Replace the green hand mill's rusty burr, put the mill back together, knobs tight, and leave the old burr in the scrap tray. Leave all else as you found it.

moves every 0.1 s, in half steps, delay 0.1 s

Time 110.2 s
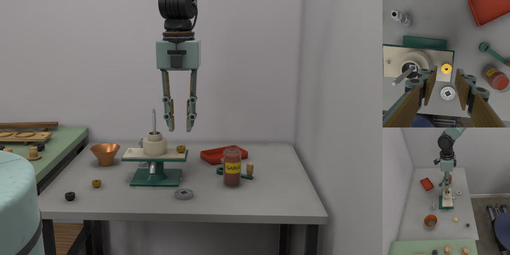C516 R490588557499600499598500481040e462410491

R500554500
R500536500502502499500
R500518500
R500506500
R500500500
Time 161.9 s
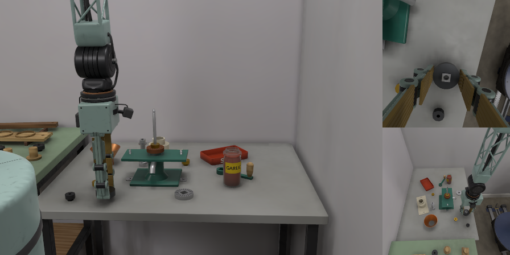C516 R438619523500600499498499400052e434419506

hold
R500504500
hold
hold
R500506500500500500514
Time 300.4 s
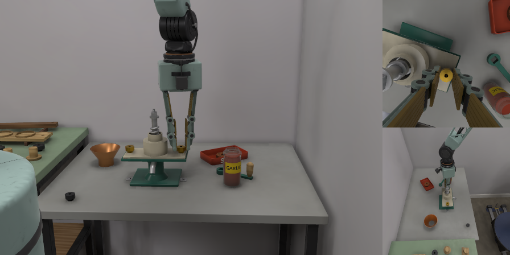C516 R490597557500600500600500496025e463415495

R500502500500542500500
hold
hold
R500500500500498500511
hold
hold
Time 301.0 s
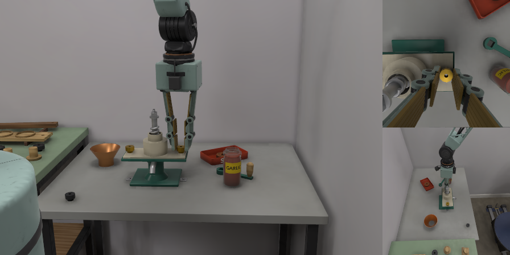C516 R490597557500600500598500478025e463415495

hold
hold
R500500500500476500500
R500500500500442500500
R499502498500422500500
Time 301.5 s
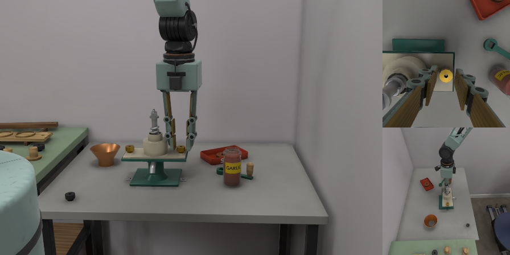C516 R490596558500600500600500497037e463415495

R497502492500416500500
R496502483500414500500
R499502479500412500500
R501498497502414499500
R501500502500416500500
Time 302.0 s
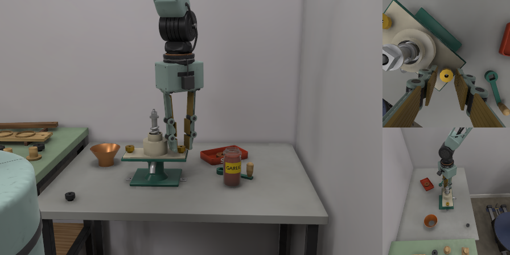C516 R490597557500600500579500562037e463415495

R500500500500416500500
R500500500500418500500
R498500501500418500500
R500500500500418500500
R500500500500418500500
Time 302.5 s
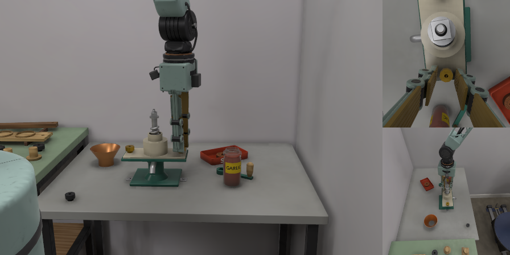C516 R489597557500600500513500599037e463415495

R500500500500418500500
R500500500499418498500
R500500500499420498500
R500500500500418500500
R501500502498418501500
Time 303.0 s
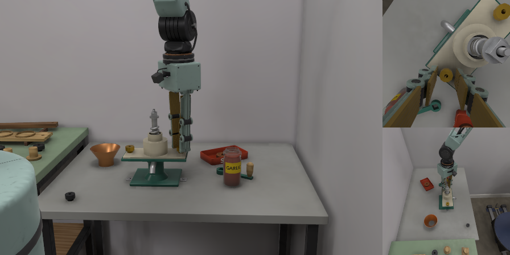C516 R489597557500600500434500575037e463415495

R500500500500418500500
R500500500500418500500
R502500499500418500500
R501500502500420500500
R500500500500420500500
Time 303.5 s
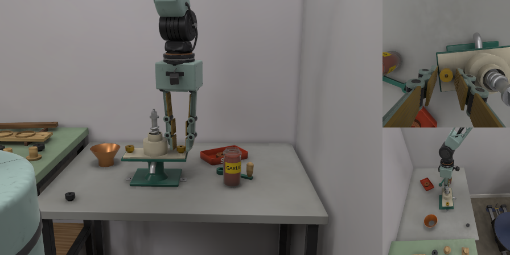C516 R490597557500600500401500516036e463415495

R497500495500438500463
R496502486500470500500
R498502482
hold
hold
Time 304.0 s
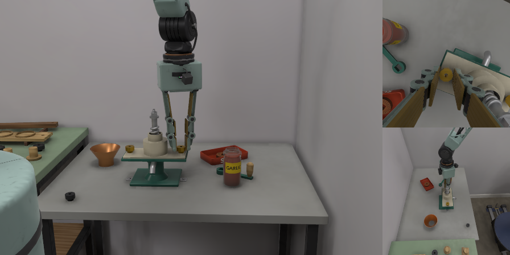C516 R489597557500600500402500481026e463415495

hold
hold
hold
R500498500498534501500
R500498500498566501500
R500498500500580500500
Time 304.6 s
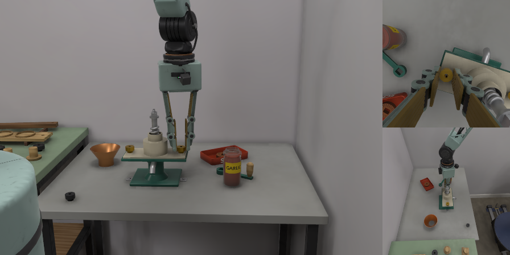C516 R490597557500600500400500504025e463415495

R500498500500580500500
R500498500500580500500
R500498500500578500500
R500498500500578500500
R500498500500578500500
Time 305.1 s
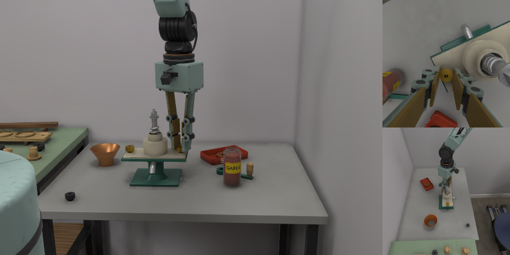C516 R490597557500600500429500571025e463415495

R500498500500578500500
R500498500500578500500
R500498500500578500500
R500498500500578500500
R500498500501578502500
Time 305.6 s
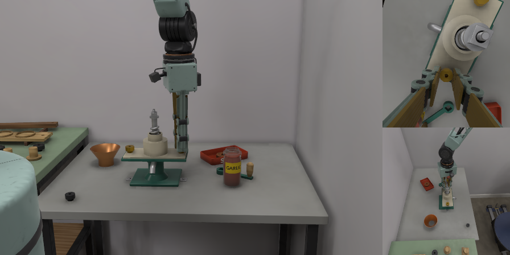C516 R490597557500600500495500600025e463415495

R500500500501578502500
R500500500500578500500
R498500501499578498500
R498500501500580500500
R498500501503574501500
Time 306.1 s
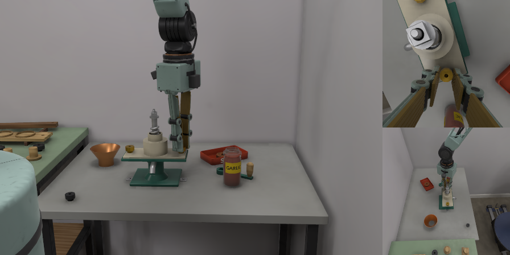C516 R490597557501600499562500578025e463416495

R500500500503548501500
R500500500500520500500
hold
hold
R500498500500502500513
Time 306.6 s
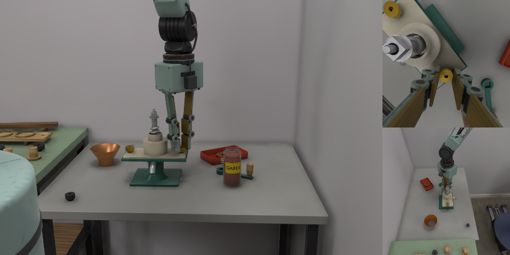C516 R489597557500600500577500564026e463415495

hold
hold
hold
R500500500
R500488500
R500470500500500500540
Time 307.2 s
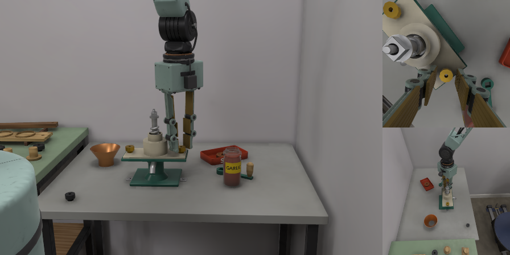C516 R489596557500600500578500563039e463414494

R500442500500500500540
R500420500500500500540
R494402502498500501540
R485398507498498501540
R471404518498498501540
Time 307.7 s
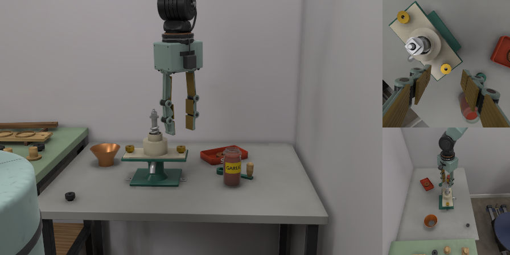C516 R488574558500600501577499563085e458400486

R453412527498498501538
R433434540
R418458550
R410486555498498501500
R405502556
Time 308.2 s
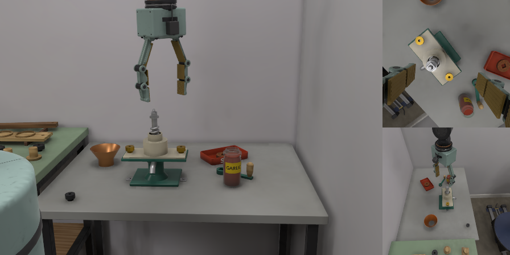C516 R473559567501600500577499564123e445394485

R407514555500496500500
R408518557
R409522554501498502500
R410526553
R413536553502498503500
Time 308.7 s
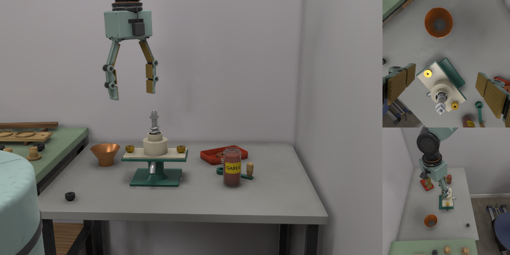C516 R448563581501600499575500566123e430402495

R417548548502496503500
R428566544
R440578536
R455594526504498502500
R470600519
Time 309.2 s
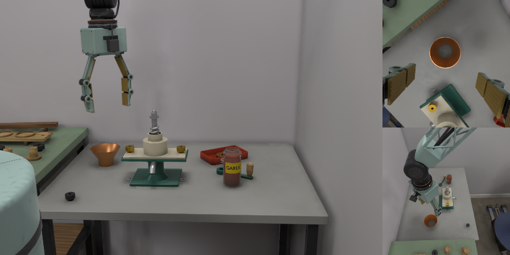C516 R428579593501600498574501567123e420418507

R483600511504498502500
R493592504
R500568500
R502542499
R500518500
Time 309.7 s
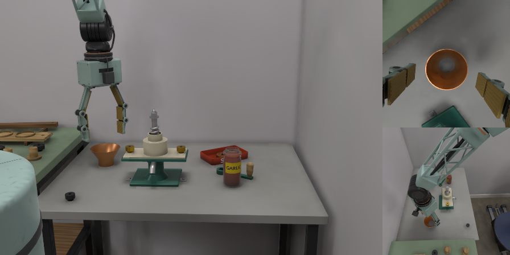C516 R425602594500600499573501568123e419431514

hold
hold
hold
R502510499500502500500
R502520499500504500500
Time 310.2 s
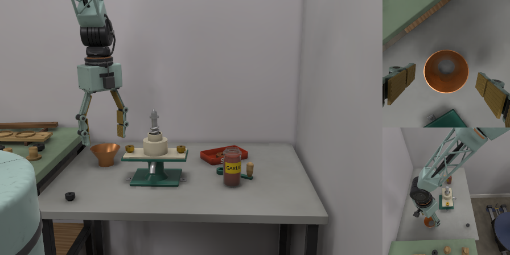C516 R425603594500600500574500568123e419432515

R500534500500506500500
R500538500
R500532500502502499500
R500520500
hold
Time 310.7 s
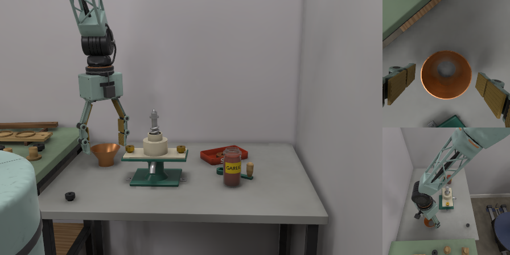C516 R425611594500600500576500565123e420437517

hold
hold
R500500500500500500471
hold
hold
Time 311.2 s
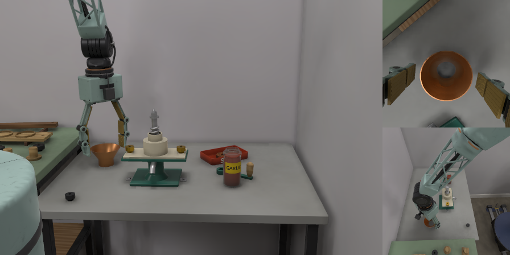C516 R425611594500600500576500565123e420437517

hold
hold
hold
hold
R500500500500500500495
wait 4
R500486500
R500470500
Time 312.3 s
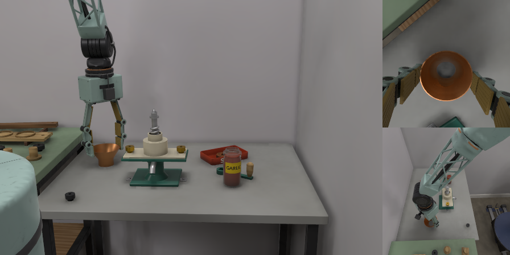C516 R425611594500600500576500565098e419436517

R507440496
R512418490
R525402479498496501500
R537404472498494501500
R547410463496494500500
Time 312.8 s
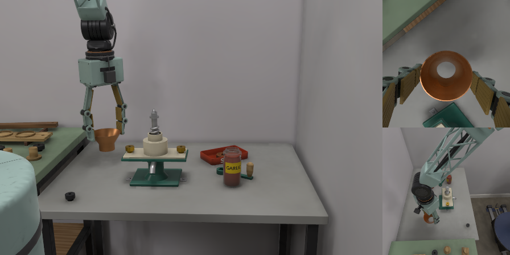C516 R429592591500600501575499567098e422420508

R553414457496494500500
R557420452497494499500
R562424448497494499500
R565426449497494499500
R566430448496494500500
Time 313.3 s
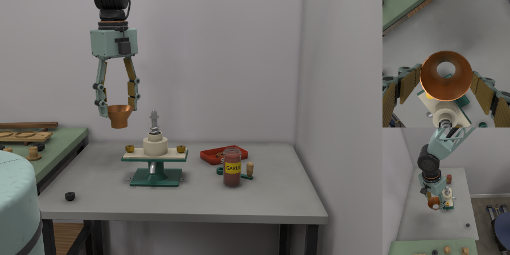C516 R444571579500600502571499571098e431401494

R565432446496494500500
R567432445496494498500
R569434444496494498500
R567442445
R560464452497496499500
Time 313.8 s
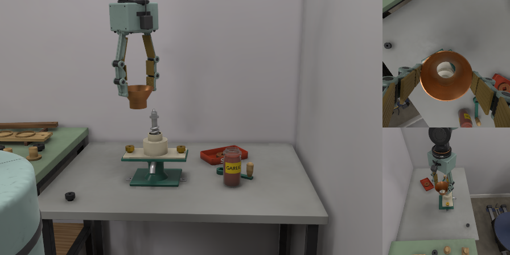C516 R461553565500600501567499575098e440387479

R547488463
R530526476
R513558491
R504582500
R500586500
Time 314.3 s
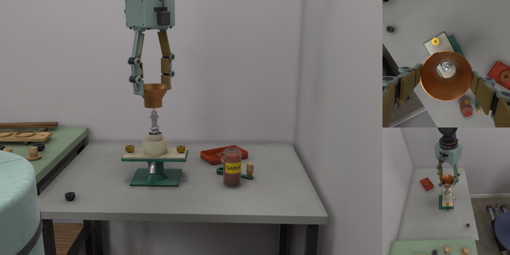C516 R470558559499600500565501576098e445391481

R499566498
R500540500
R500514500
R500502500
hold
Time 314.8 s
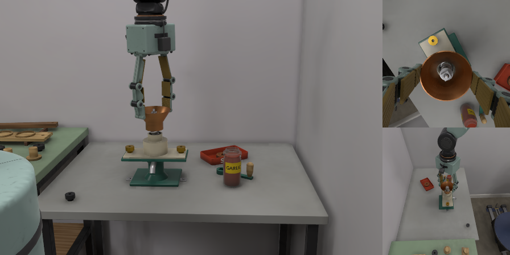C516 R470571559500600500565500576098e447396486

hold
R500508500
R500516500
R500520500
R500518500
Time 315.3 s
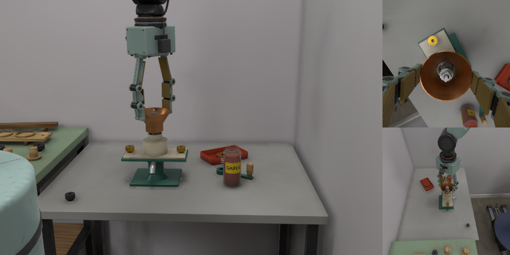C516 R470573559500600500565500576098e447398487

R500518500
R500520500
R500516500
R500514500
R500508500
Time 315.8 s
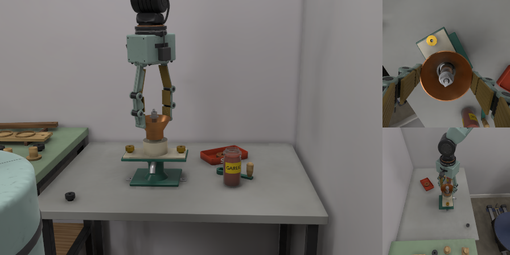C516 R470578559500600500565500576098e448401489

R500504500
hold
hold
R500502500500500500517
hold
hold
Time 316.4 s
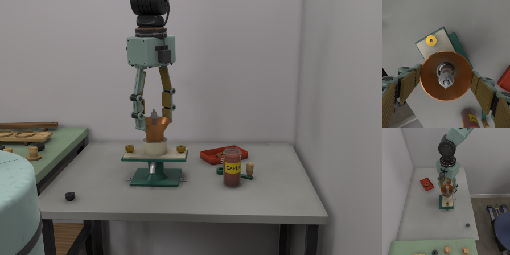C516 R470579559500600500565500576105e448401490

hold
R500496500
R500486500
R500470500
R500444500
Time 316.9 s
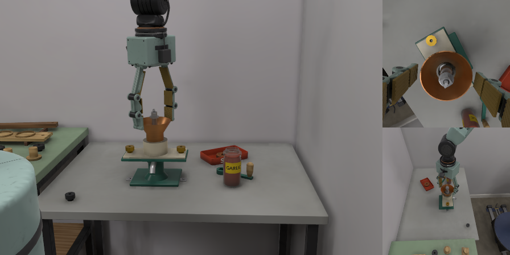C516 R470576558500600500565500576115e448399488

R501422502500500500460
R507420500500500500460
R519436504500500500460
R544470510498498501460
R568498513498496501464
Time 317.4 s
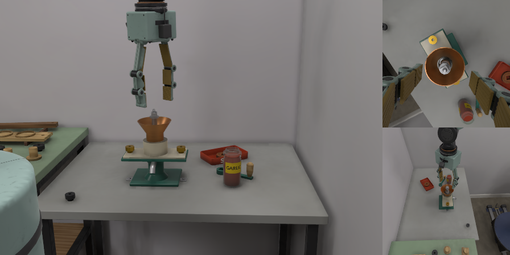C516 R473559559500600501565499576083e448391480

R586530519498494501500
R590546518500494500500
R590556518499494498500
R587560518501494497500
R586566519502494496500
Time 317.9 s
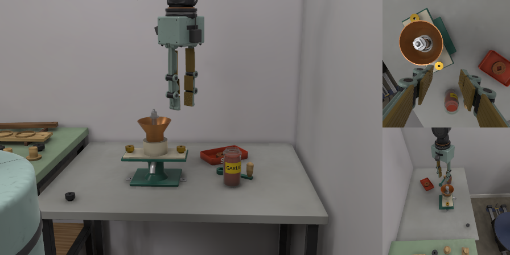C516 R498570565499600499561502579055e463405487

R580572518503494498500
R574580515503494498500
R565584513502494496500
R554592510502494496500
R543598511504494495500
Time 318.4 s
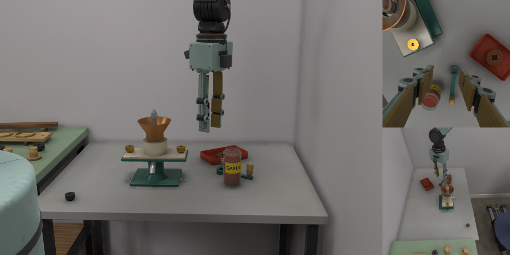C516 R515589569498600498557502582055e477425495

R530598507504494495500
R519590504
R508568502503498498500
R501542502
R500516500
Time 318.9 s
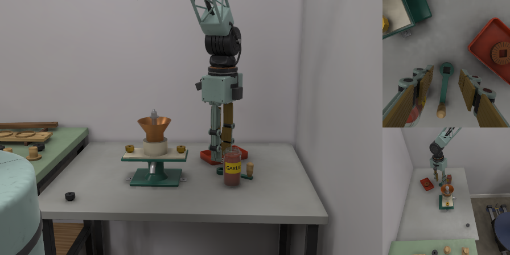C516 R521611570499600499554501584055e482441500

R500506500
hold
hold
R499510498
R499518498
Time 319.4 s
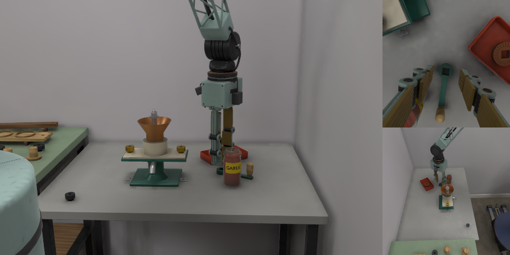C516 R521612570500600500554500584055e482441500

R500532500
R503538501
R503532501
R500520500
hold
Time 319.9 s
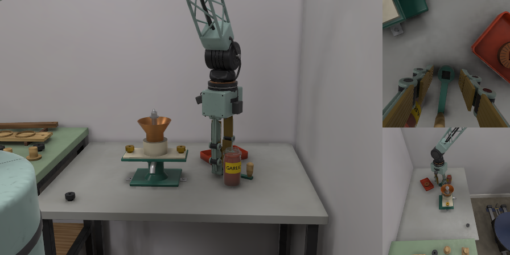C516 R522620570500600500554500584055e484447502

hold
hold
R500500500500500500460
R500502500500500500460
R500500500500500500460
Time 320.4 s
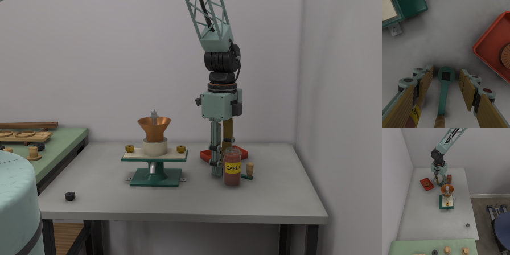C516 R521621570500600500554500584053e484447502

R500500500500500500460
R500500500500500500466
hold
hold
hold
R500484500
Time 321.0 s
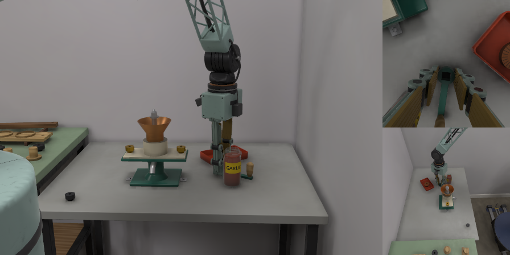C516 R521621570500600500554500584033e484447502

R500466500500498500500
R500436500500496500500
R497414499497492499500
R488394496497484499500
R478390495498478501500
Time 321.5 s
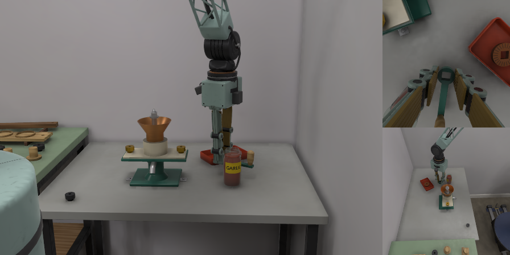C516 R521606570501600501550499587033e480433497

R464394492498476501500
R451400491497476502500
R438410488496476500500
R426416485496474500500
R415426483497474502500
